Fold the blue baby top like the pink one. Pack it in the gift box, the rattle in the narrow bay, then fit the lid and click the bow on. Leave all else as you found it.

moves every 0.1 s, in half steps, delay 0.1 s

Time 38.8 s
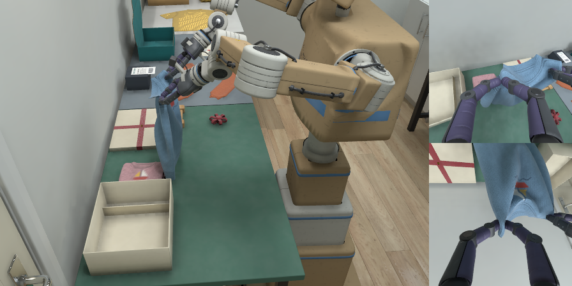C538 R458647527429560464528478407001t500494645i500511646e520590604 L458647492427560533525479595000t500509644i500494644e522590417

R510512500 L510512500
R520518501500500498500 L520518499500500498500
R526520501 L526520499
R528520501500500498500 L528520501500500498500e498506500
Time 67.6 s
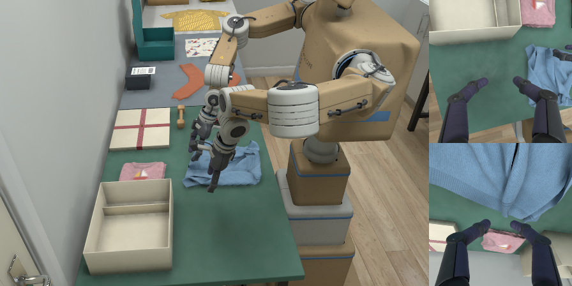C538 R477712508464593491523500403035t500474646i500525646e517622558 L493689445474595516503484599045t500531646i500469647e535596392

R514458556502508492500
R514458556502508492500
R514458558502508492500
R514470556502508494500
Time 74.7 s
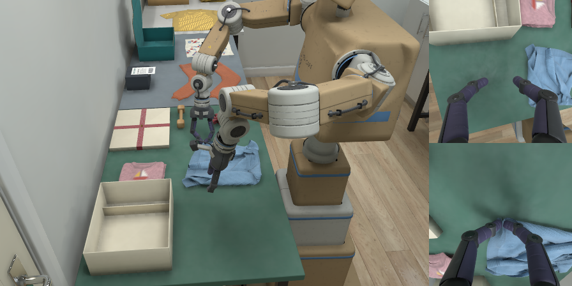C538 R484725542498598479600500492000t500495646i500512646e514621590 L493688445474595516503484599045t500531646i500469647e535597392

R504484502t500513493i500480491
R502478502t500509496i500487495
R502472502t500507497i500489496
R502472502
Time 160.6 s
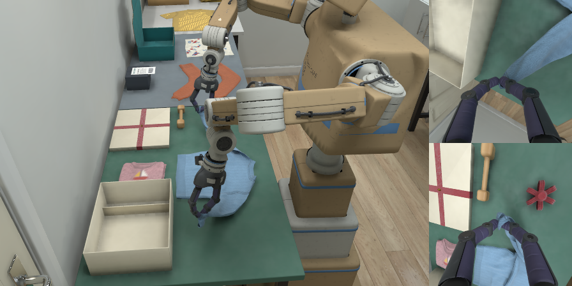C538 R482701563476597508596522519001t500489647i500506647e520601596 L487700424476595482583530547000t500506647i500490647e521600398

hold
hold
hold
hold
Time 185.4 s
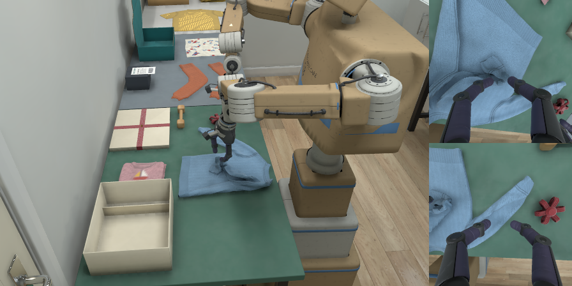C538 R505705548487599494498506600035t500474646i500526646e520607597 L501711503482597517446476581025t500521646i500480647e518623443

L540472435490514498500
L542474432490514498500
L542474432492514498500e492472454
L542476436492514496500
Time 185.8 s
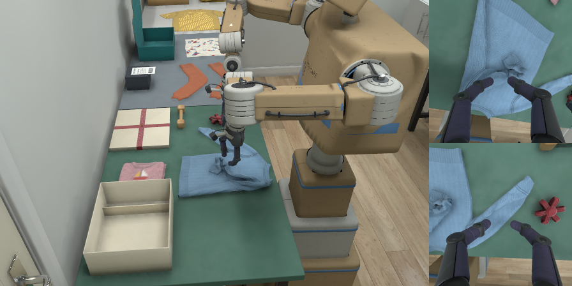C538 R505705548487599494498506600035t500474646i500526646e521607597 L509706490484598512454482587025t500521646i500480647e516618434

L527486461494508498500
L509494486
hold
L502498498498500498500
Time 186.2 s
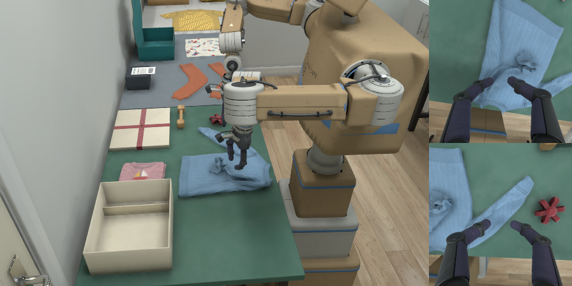C538 R506705548487599494498506600035t500474646i500526646e521607597 L513704483485598510458484589025t500521646i500480647e515614428

hold
hold
R499494480500484502500t500505500i500495500 L489496484498506504500
R499494462500470504500 L475494471496512506500
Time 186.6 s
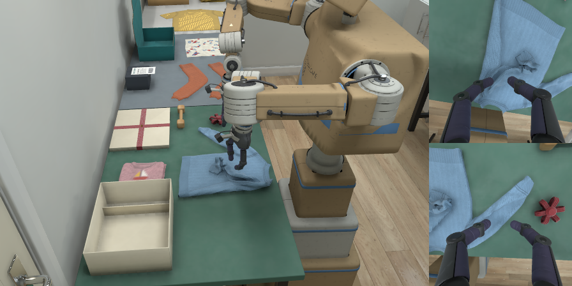C538 R505705548487599494497506600035t500474646i500526646e521607597 L512704483486599509458486590025t500521646i500480647e515614428

R496492454502464504500t500505500i500495500 L469494461496512506500
R496492456502466502500t500502500 L469494461496512508500
R496492456500466502500t500507498i500491497 L469492463496512508500
R498492456500464504500t500503499i500496499 L469492465496514508500
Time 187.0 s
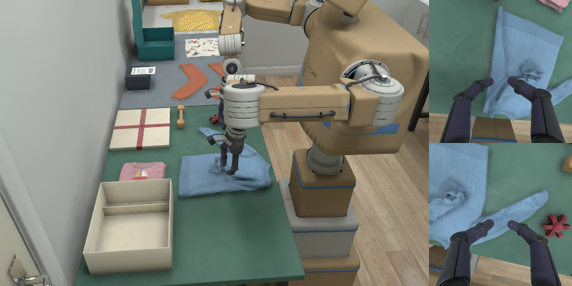C538 R504704538487599490468505595020t500481646i500518646e517606590 L504702474481598508469486594025t500521646i500480647e515612421

R499494458500464504500t500499501i500501501 L469494463496512508500
R498494456500464504500t500497501 L469494463494512508500
R498492456500466504500 L469494463494512508500
R497492458500466504500e493488466 L469492465496512508500
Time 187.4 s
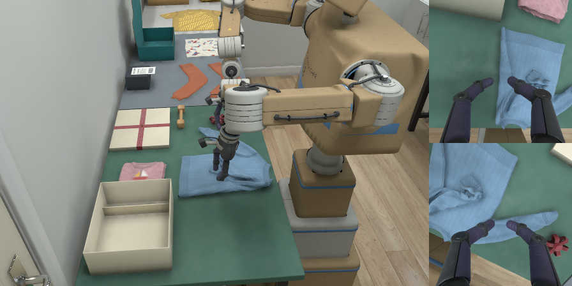C538 R503704530487598488447504585021t500481646i500519647e516606585 L498702468477597507478488597025t500521646i500480647e515610416

R497492458500464502500e493492462 L469494463496512506500
R497494458500466502500 L471494465496512506500
R498502456500466504500 L475498475496510506500
R499512458500466506500 L481502485496508506500
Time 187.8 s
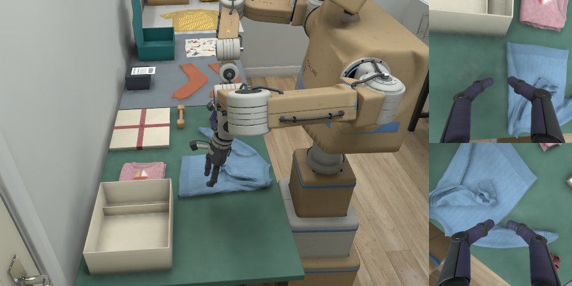C538 R502703520489598485427502568022t500481646i500519647e514604577 L491701460473596506487490599025t500521646i500480647e517608410

R497514458500466506500 L484502493496506504500
R497514460500468506500 L484502493496506504500
R497514460500468504500 L484504493498506504500
R499514458498468504500 L484504493498506504500
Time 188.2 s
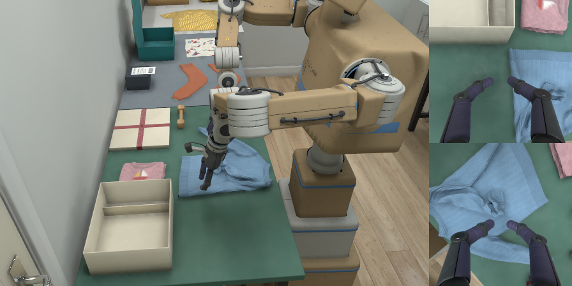C538 R501706512489598483413499549022t500481646i500519647e513607569 L486702458470595505492492599025t500521646i500480647e517609409

R499514458498466506500 L484502493498506504500
R497514458500466506500 L484502493496506504500
R497514460500466506500 L484502493496504504500
R497514460498468506500 L484502493498504504500
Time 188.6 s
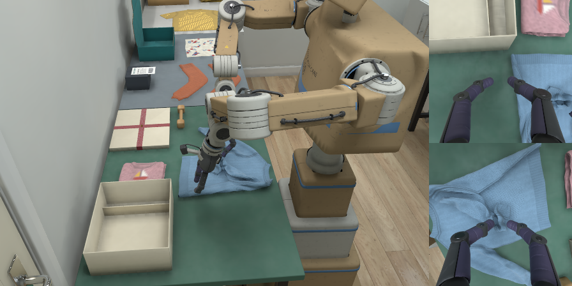C538 R500710502491598481403496525022t500481646i500519647e513609561 L482704456468595504496494600025t500521646i500480647e517610408

R499516460498468504500e504500452 L484502493498506504500
R499514460500468504500e510482438 L484502493498506504500
R497506476500480504500e510482454 L492500496
R500498492
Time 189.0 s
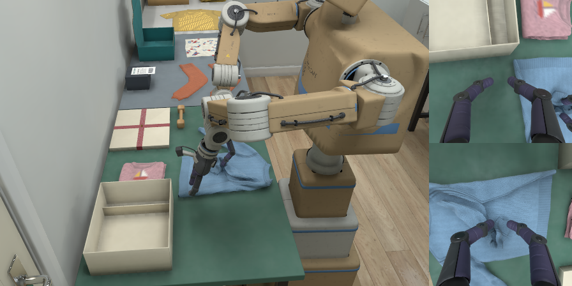C538 R499714494493597479400493502022t500481646i500519647e514609550 L478705455466594505500495600025t500521646i500480647e517611408

hold
hold
L502498502
hold
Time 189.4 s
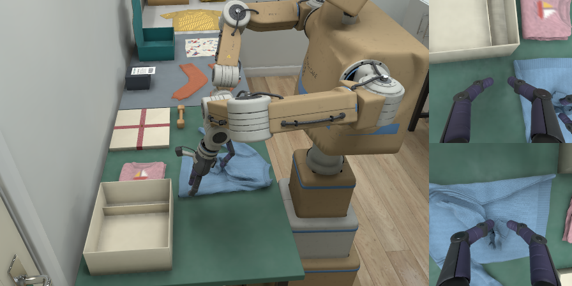C538 R499714493492597478400492502022t500481646i500519647e515607548 L478705455466594505500495600025t500521646i500480647e517611408

hold
R502496504
hold
hold
hold
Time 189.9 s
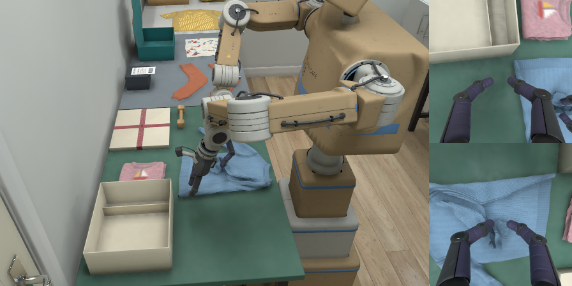C538 R499714494492597478400493502022t500481646i500519647e515607549 L478705455466594505500495600025t500521646i500480647e517611408

R502514504500506498500
R502530506498514498500
R502538508498518496500
R502534508498518496500
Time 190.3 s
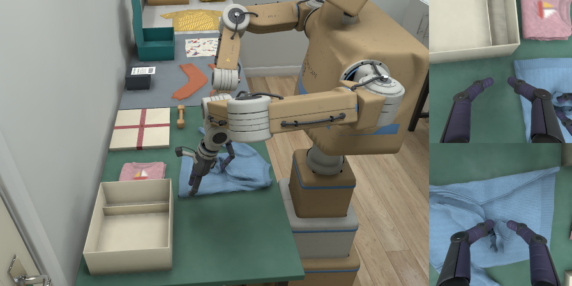C538 R499718494492597478401494508022t500481646i500519647e515610549 L478705455466594505500495600025t500521646i500480647e517611408

R502522510500512498500
R502510510
R502506510
R502506510
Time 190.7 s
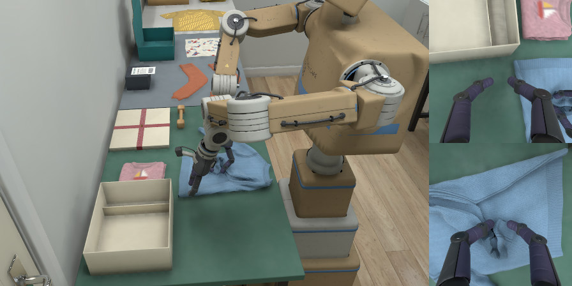C538 R499723496492597479401496515022t500481646i500519647e515615549 L478705455466594505500495600025t500521646i500480647e517611408

R502502514
R503498516
R503496516
R502498514
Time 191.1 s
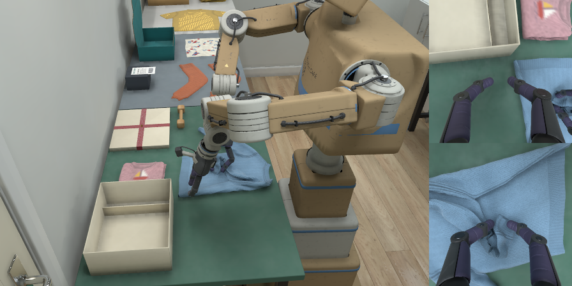C538 R499724499492597479401496515022t500481646i500519647e514615551 L478705455466594505500495600025t500521646i500480647e517611408

R502498508
R502498504
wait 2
Rt500505500i500495500
hold
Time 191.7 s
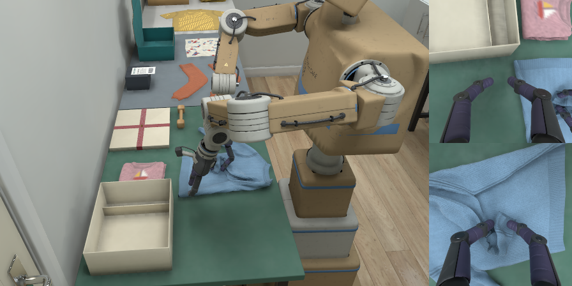C538 R499724500492597479401496515022t500481646i500519647e514615553 L478705455466594505500495600025t500521646i500480647e517611408

Rt500505500i500495500
Rt500505500i500494500
Rt500505500i500495500
Rt500505500i500494500
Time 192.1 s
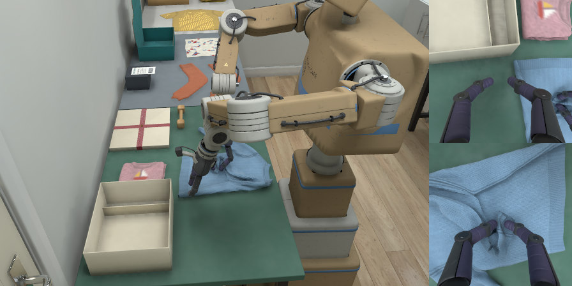C538 R499724500492597479401496515010t500487646i500513647e514615553 L478705455466594505500495600025t500521646i500480647e517611408

Rt500505500i500494500
Rt500505500i500494500
Rt500505500i500493499
Rt500507499i500492498
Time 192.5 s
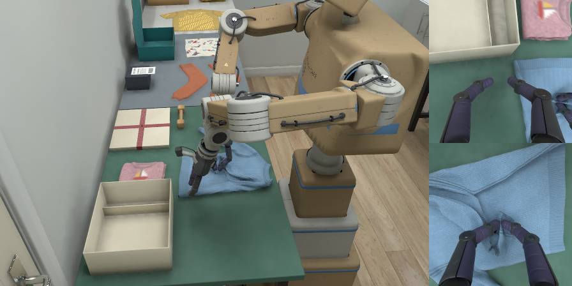C538 R499724500492597479401496515001t500492647i500509648e514615553 L478705455466594505500495600025t500521646i500480647e517611408

Rt500505498
Rt500509496i500487494
Rt500510495i500484493
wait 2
R502496502t500512495i500482492
Rt500517492i500475487
R502494502t500519490i500472485
R502494502
R502492502
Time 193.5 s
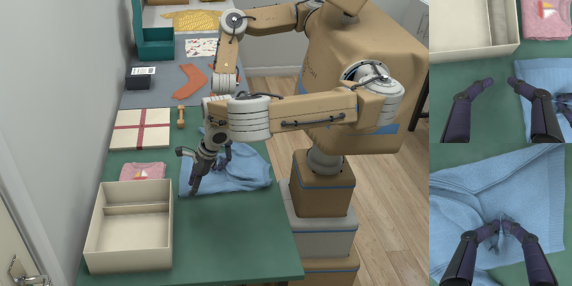C538 R499723500492597479401496515000t500493647i500509648e514615553 L478705455466594505500495600025t500521646i500480647e517611408

R502488500
R502484500
R502478502
R502472502
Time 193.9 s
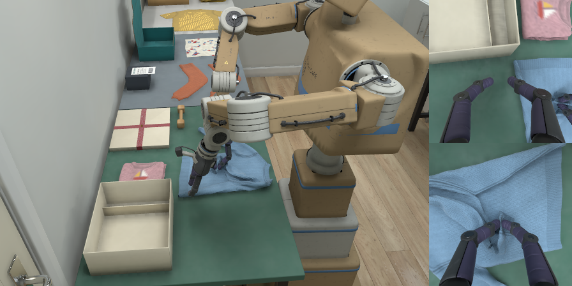C538 R499721500492597479401496515000t500493647i500509648e514612553 L478705455466594505500495600025t500521646i500480647e517611408

R502470502
R502480502
hold
hold
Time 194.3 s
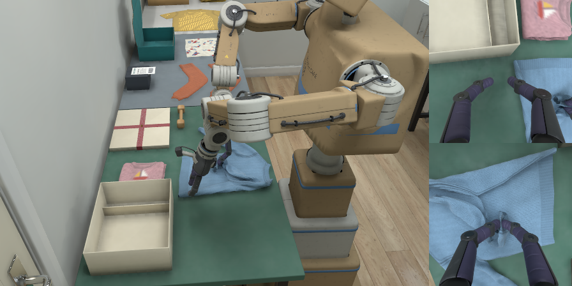C538 R499717500492597478401496515000t500493647i500509648e514609554 L478705455466594505500495600025t500521646i500480647e517611408

hold
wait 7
R500496502500502500500
R496494504498514498500
R492492504498528496500
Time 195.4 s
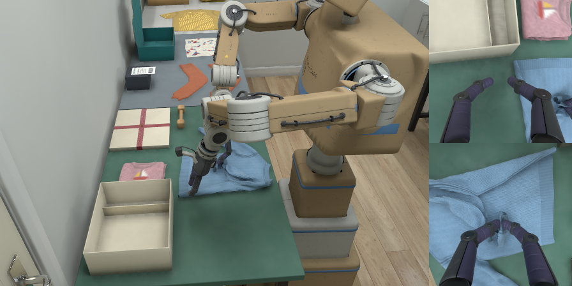C538 R498717500492597479402496517000t500493647i500509648e514609554 L478705455466594505500495600025t500521646i500480647e517611408

R490492506498534496500
R488492508498536496500
R488494506498534496500
R488492506498534496500
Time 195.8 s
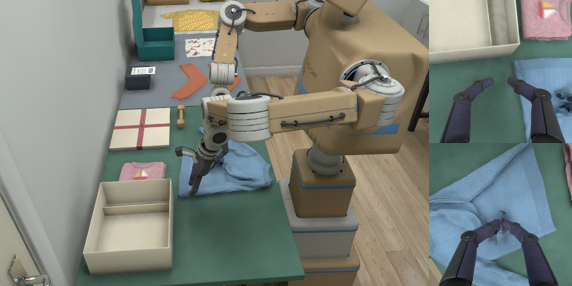C538 R496715501490597479409499541000t500493647i500509648e513610556 L478705455466594505500495600025t500521646i500480647e517611408

R488492506498534496500
R488492506498536496500
R488492506498536496500
R490492508500534496500
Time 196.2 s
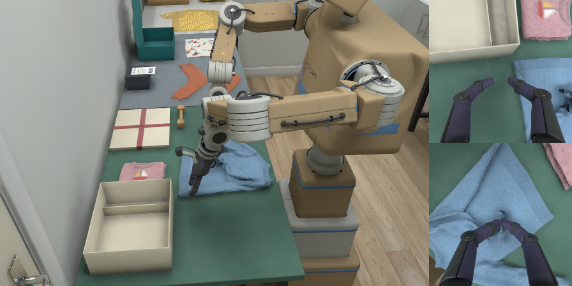C538 R492714503488597480422503563000t500493647i500509648e513611558 L478705455466594505500495600025t500521646i500480647e517611408

R492494510498532496500
R495496514496532498500
R497498516496532498500
R497498516496532498500
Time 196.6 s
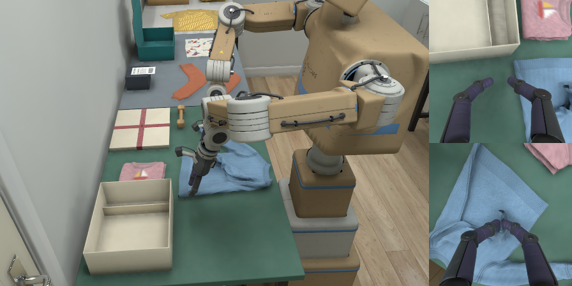C538 R490714505486597482440506580000t500493647i500509648e513612560 L478705455466594505500495600025t500521646i500480647e517611408

R495498516496532498500
R495496516496534498500
R497498516496532498500
R495498516496532498500
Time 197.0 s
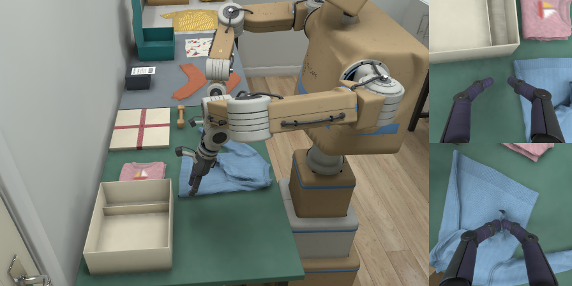C538 R489714508483597483461510592000t500493647i500509648e513614563 L478705455466594505500495600025t500521646i500480647e517611408

R495498516496532496500
R497496516496532496500
R497498516496532498500
R497498514496532498500
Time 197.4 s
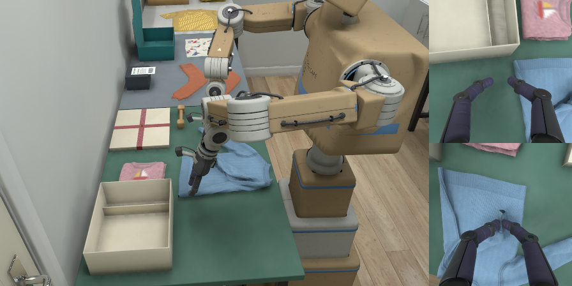C538 R487714512481597484484513598000t500493647i500509648e513615566 L478705455466594505500495600025t500521646i500480647e517611408

R499500516498532498500
R503500516496530496500
R506502514496530496500
R506502514496530496500
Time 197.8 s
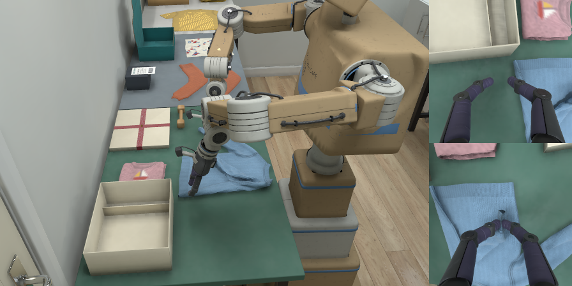C538 R487714515480597485507516598000t500493647i500509648e513617569 L478705455466594505500495600025t500521646i500480647e517611408

R506502514496530496500
R506502514494530496500
R506502514496530496500
R507502516496530496500
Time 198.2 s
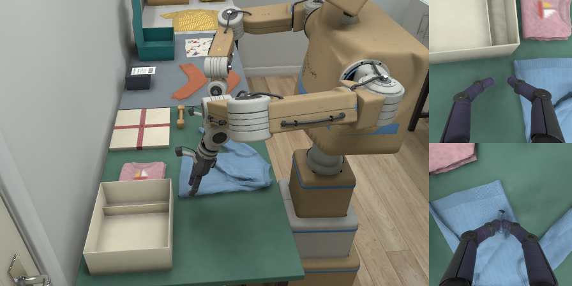C538 R488715518479597486530519594000t500493647i500509648e514619572 L478705455466594504500495600025t500521646i500480647e517611408

R504502514496530496500
R504502514496532496500
R505502516496532496500
R507502516494530496500
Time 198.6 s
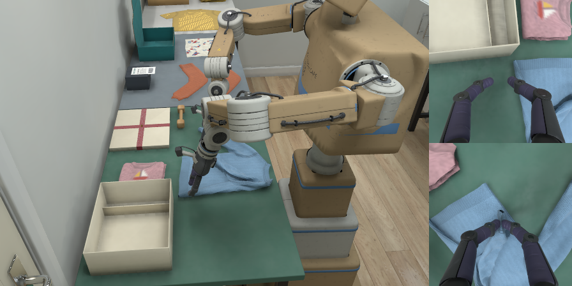C538 R489716521479597488551521583000t500493647i500509648e514621574 L478705455466594504500495600025t500521646i500480647e517611408

R508504514494528496500
R508504512496528496500
R508506512496528496500
R508506512496528496500
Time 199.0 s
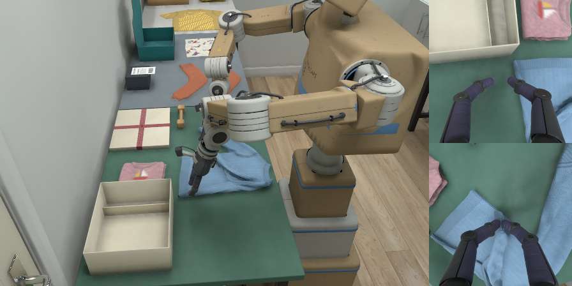C538 R490718523480597489568522570000t500493647i500509648e515624577 L478705455466594504500495600025t500521646i500480647e517611408

R508506514496528498500
R506504512496526498500
R506502508498516498500
hold
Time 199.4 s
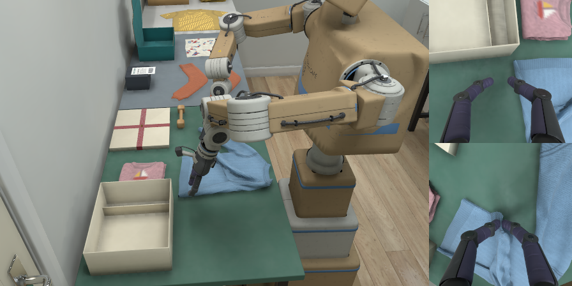C538 R491720526480597490581522554000t500493647i500509648e516626580 L478705455466594504500495600025t500521646i500480647e517611408

hold
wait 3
R502496498
hold
hold
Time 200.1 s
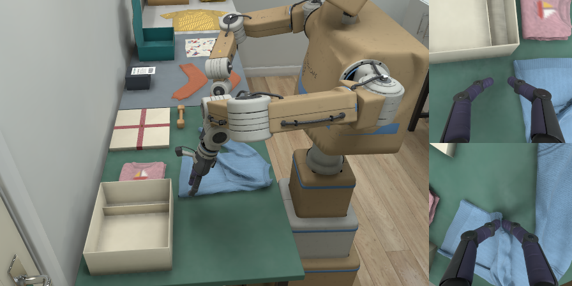C538 R491719526480597490581522554000t500493647i500509648e516626579 L478705455466594504500495600025t500521646i500480647e517611408

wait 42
R502498502
R502500510500500498500
R505502518502500496500
R507502520502500496500
R507502520502502496500
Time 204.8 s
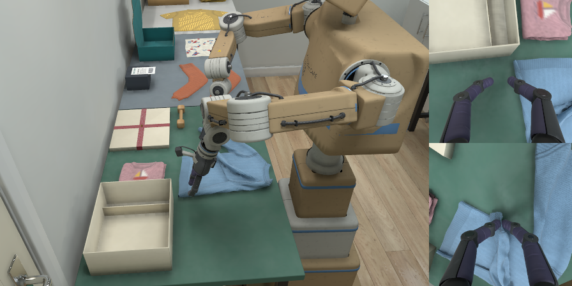C538 R491720528481598491581521554000t500493647i500509648e516626581 L478705455466594504500495600025t500521646i500480647e517611408

R513504522502506496500
R519504521502508494500e500494506
R523502519502508494500e500494506
R519502517502508496500e502502508
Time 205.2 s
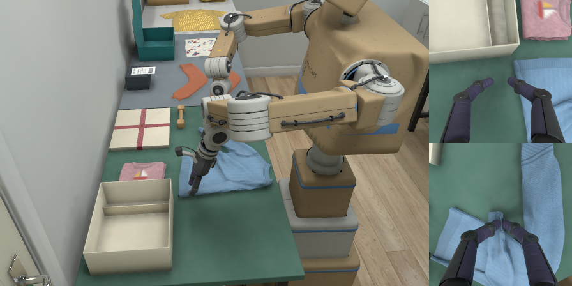C538 R494721532484598492584517552000t500493647i500509648e517626583 L478705455466594504500495600025t500521646i500480647e517611408

R514502511502506496500
hold
hold
hold
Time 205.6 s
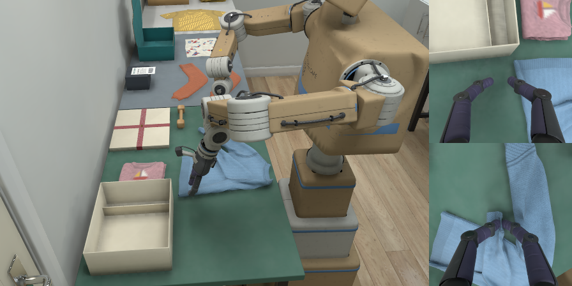C538 R496722535487599494586515549000t500493647i500509648e517626584 L478705455466594504500495600025t500521646i500480647e517611408

hold
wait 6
R502486494500490502500
R502476488500478502500
R501472486502474502500
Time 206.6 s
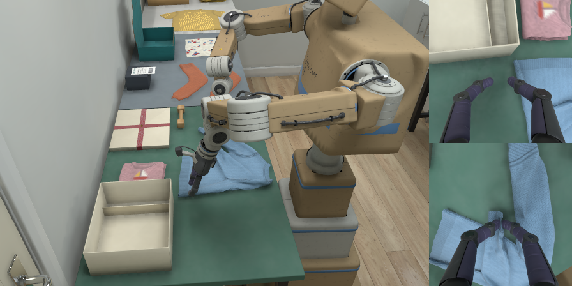C538 R496720534486599493583515553000t500493647i500509648e517626584 L478705455466594504500495600025t500521646i500480647e517611408

R501472486502474502500
R501472484502472502500
R501474484502472502500
R499476478502470504500
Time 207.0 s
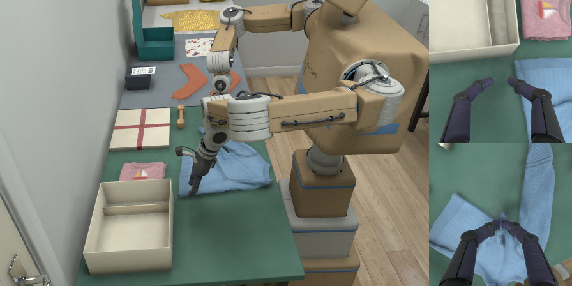C538 R496715530487599492571515569000t500493647i500509648e516621583 L478705455466594504500495600025t500521646i500480647e517611408

R501478470504466504500
R501478466504466504500
R501478466504466506500
R499478466502464506500
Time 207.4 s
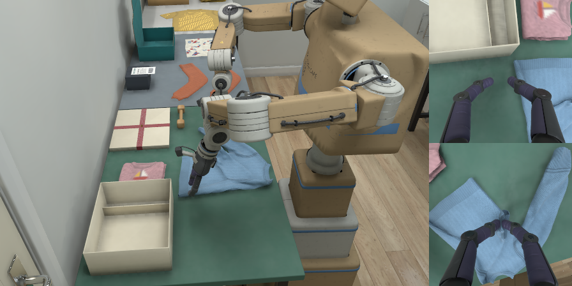C538 R495711524486599491552515584000t500493647i500509648e514618578 L478705455466594504500495600025t500521646i500480647e517611408

R501482466502466504500
R499490464502472504500
R499496462500478506500
R499500460500480504500
